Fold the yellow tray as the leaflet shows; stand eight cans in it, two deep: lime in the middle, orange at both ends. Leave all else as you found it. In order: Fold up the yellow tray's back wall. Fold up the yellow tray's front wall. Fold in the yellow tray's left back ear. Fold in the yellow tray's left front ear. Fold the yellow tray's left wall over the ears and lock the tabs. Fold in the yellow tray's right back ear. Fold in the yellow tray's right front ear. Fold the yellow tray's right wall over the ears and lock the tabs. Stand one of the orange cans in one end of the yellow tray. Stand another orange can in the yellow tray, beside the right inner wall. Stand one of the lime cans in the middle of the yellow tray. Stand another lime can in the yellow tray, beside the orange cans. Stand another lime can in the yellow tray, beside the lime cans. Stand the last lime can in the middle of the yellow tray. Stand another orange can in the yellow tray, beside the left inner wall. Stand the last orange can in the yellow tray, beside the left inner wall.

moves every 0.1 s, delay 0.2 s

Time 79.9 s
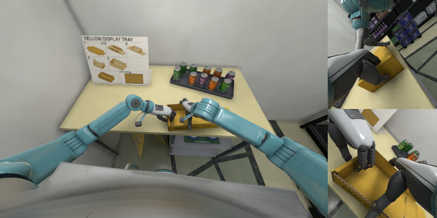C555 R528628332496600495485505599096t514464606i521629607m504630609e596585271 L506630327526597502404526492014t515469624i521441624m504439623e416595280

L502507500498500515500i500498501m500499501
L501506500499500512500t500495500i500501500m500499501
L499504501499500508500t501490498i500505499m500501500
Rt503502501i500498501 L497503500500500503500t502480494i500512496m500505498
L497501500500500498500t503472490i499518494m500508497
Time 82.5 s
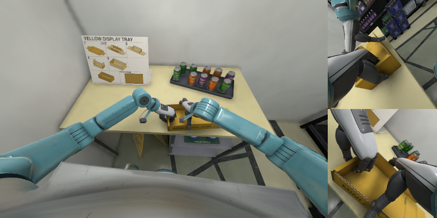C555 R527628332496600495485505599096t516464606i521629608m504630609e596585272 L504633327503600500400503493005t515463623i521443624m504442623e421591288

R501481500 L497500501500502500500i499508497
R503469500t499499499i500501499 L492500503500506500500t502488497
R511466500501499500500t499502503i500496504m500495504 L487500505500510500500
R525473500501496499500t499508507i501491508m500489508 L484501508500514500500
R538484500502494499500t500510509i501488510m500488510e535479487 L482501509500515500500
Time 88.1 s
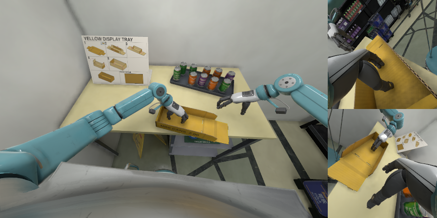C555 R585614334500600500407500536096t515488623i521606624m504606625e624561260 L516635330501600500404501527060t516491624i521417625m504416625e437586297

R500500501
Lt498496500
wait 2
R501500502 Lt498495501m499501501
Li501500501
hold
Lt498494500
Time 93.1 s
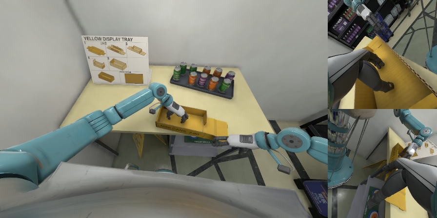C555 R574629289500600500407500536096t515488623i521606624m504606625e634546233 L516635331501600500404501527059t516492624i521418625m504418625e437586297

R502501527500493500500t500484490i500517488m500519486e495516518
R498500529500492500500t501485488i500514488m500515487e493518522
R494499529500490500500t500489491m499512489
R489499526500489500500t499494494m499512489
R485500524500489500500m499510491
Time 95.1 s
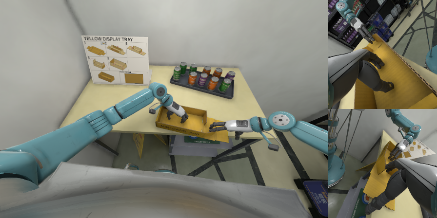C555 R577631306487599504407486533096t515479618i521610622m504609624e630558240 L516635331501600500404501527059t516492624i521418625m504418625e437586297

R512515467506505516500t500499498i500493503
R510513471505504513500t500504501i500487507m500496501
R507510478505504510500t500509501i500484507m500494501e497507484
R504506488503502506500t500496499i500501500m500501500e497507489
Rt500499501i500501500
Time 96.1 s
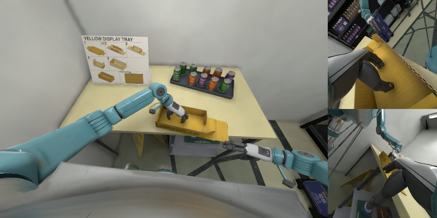C555 R585639287457588520420453537096t515486622i521606624m504607625e631557224 L516635331501600500404501527059t516492624i521418625m504418625e437586297

R495496504497499495500m500501500
R490492509495497489500e504487505
R487488512494496485500
R485487513493496483500
R485486513493496483500
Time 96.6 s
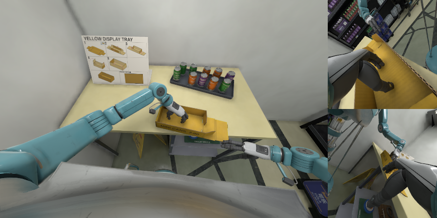C555 R583638289464592516416461537096t515488623i521605624m504606625e632554226 L516635331501600500404501527059t516492624i521418625m504418625e437586297

R485487514493496483500
R486489515494497485500
R488491518495498487500
R491495522496499491500
R492499525
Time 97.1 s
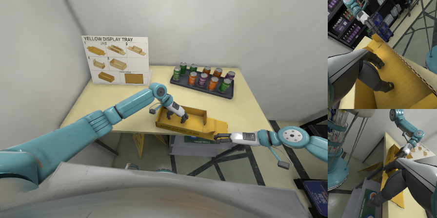C555 R576631295492600503406491534096t515488623i521605624m504606625e633552233 L516635331501600500404501527059t516492624i521418625m504418625e437586297

R491501525
R488501524
R483500520
R479500516
R477501510
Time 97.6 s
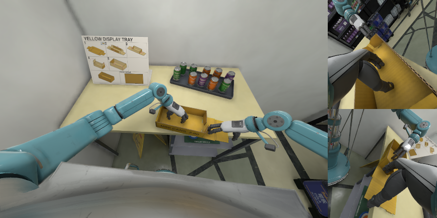C555 R571630306500600500406500533096t515488623i521605624m504606625e628563242 L516635331501600500404501527059t516492624i521418625m504418625e437586297

R475501504m500501500
R476500498i500499501
R480500495
R488501496i501500500
Ri501503499
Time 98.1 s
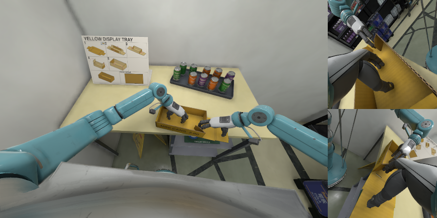C555 R559630310500600500406500533096t515488623i521604624m504606625e623570248 L516635331501600500404501527059t516492624i521418625m504418625e437586297

hold
hold
Ri501502499
hold
R504500501
R513500503i501500500
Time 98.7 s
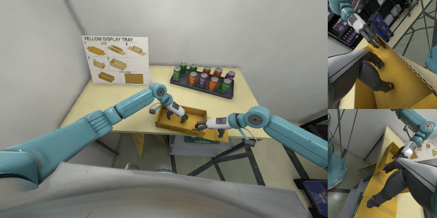C555 R556630309500600500406500533096t515488623i521606624m504607625e623571248 L516635331501600500404501527059t516492624i521418625m504418625e437586297

R525500504500500501500i500498501
R536500503501500503500
R543502498502500506500i500499500
R543507489503500510500i500501500
R537510480505501514500
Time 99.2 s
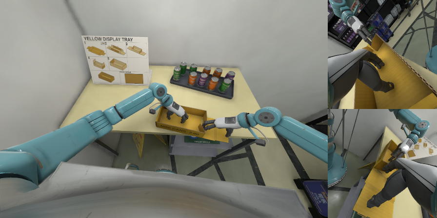C555 R568629310497600501406497533096t515488623i522605624m504607625e626567245 L516635331501600500404501527059t516492624i521418625m504418625e437586297

R527512474507503516500
R519513471507504516500
R514514468506505515500
R512514468506505515500
R509513472506504513500e494510475
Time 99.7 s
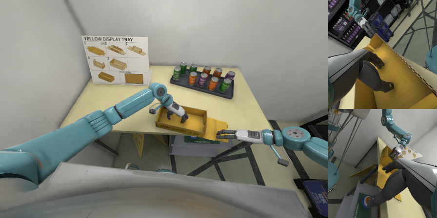C555 R582635298472595511412470535096t515488623i522606624m504607625e631559230 L516635331501600500404501527059t516492624i521418625m504418625e437586297

R506510479504503509500e493512479
R503505489502502505500e495508488
hold
R500501501
hold
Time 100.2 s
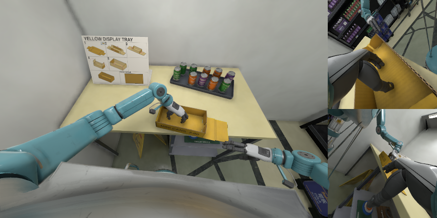C555 R585639287457588521421452538096t515488623i522606624m504607625e628561219 L516635331501600500404501527059t516492624i521418625m504418625e437586297

hold
hold
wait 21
R502512500502501505500t500504502i499496502m500495500e490520495
R504525499505503510500t500507503i499498501m500499500e476543491
R505535499507505514500t500511503i500496501m500498500e464558495
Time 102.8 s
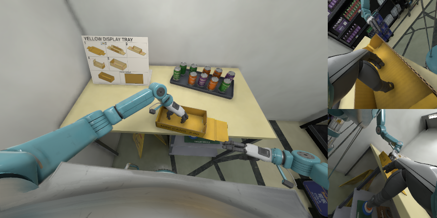C555 R585640287457588521421452537096t515488623i522606624m504607625e628562219 L516635331501600500404501527059t516492624i521418625m504418625e437586297

R505536500508505515500t500502501m500497500e459558508
R504528509506503512500t500502500i500496501m500499500e465545521
R504516518504501507500t500504501i500495501m500498500
R504501520502500503500t500497499i500501500m500499500
R503488516500500502500i500502500
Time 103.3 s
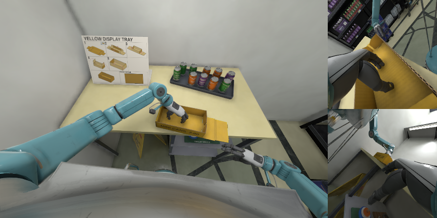C555 R587654289440572534437431535092t515495625i521601626m504603625e612587221 L516635331501600500404501527059t516492624i521418625m504418625e437586297

R502478510e504495491
R499473506t500500499i500498500m500498500
R496471505500500499500t500504500i500497500m500495500
R494472507499500498500i500498500
R492473509498499496500i500502499
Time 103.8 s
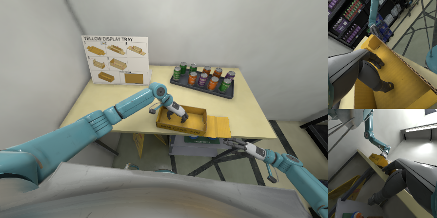C555 R587645295438571534438429534091t515494624i521599626m505600626e611588223 L517635331501600501404501527059t515492624i521418625m504418625e437586297

R490473511497498495500t500504500i500501498m499498500
R489474513497497495500t500505500i500497498m499496500
R489476514497496494500t500505500i500508498
R488477515497496494500t500505500m500495500e515481510
R487477516496496493500t500504501i500498500m500499500e515481514
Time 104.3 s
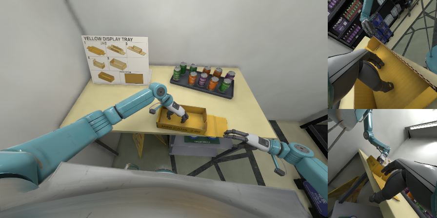C555 R583631300443577529431436535078t516501624i521593626m504593626e618579219 L517635331501600501404501527059t515492624i521418625m504418625e437586297

R486478518496495493500t500513500i500485501m500497499e512485518
R485480519497495493500t500504500i500497500m500496500
R484482520497495493500i500499499m500495500
R483484520497495492500t499502499i500496499m500495500
R482486519497495492500i500491499m500495500
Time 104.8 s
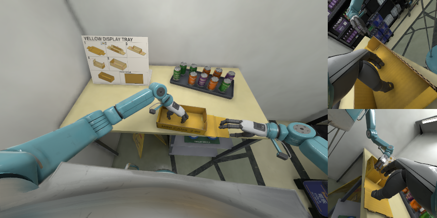C555 R576620308452586519421448532065t516510625i521593626m504588625e624571226 L517635331501600500404501527059t515492624i521418625m504418625e437586297

R480487518497495492500i500490500m500495500
R479489516498496493500t500505500i500499500m500498500
R482492514498496494500t501514499i500493500m500494499
R489496509499497496500t500500501i500496500m500499500
Rt500504500i500494500m500497500
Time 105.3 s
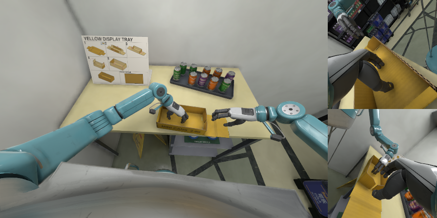C555 R566613317464592511412462527054t515514624i521585626m504582625e625570239 L517635331501600500404501527059t515492624i521418625m504418625e437586297

R499500500500500500500t500493501i500499500m500501501
R500501500t500496500m500501500
hold
hold
hold
